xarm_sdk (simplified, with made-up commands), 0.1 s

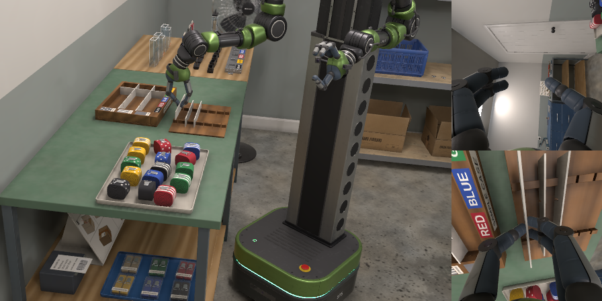R 443 -335 60, -6 9 -99, -57 81 11, 0, tips 0 -7 144, 12 7 146, -12 7 146. L 441 221 349, 99 -6 16, 17 11 -98, 55, tips 0 37 135, 12 -35 135, -12 -36 136. Base. Camera 1850 1063 845, -69 -57 -44, -66 75 7
right.set_servo_cartesian([443.4, -334.7, 59.6, 173.7, 0.0, -144.9])
right.set_gripper_position(0)
right.move_thumb(0.0, -7.3, 143.9)
right.move_index(11.5, 6.9, 146.2)
right.move_middle(-11.5, 6.9, 145.7)
left.set_servo_cartesian([441.2, 221.0, 349.4, -80.6, 6.6, -92.3])
left.set_gripper_position(374)
left.move_thumb(0.0, 36.9, 134.8)
left.move_index(11.5, -35.4, 135.5)
left.move_middle(-11.5, -35.9, 135.6)
base.move(0.0, 0.0, 0.0)

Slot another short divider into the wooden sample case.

right.set_servo_cartesian([447.7, -369.4, 97.3, 173.2, 0.0, -161.9])
right.move_thumb(0.0, 10.5, 134.1)
right.move_index(11.5, -8.5, 138.8)
right.move_middle(-11.5, -8.1, 138.8)
left.set_servo_cartesian([441.1, 221.0, 349.4, -80.6, 6.6, -92.3])
left.set_gripper_position(372)
left.move_thumb(0.0, 36.9, 134.4)
left.move_index(11.5, -35.7, 135.5)
left.move_middle(-11.5, -36.3, 135.6)
base.move(0.0, -0.1, 0.0)
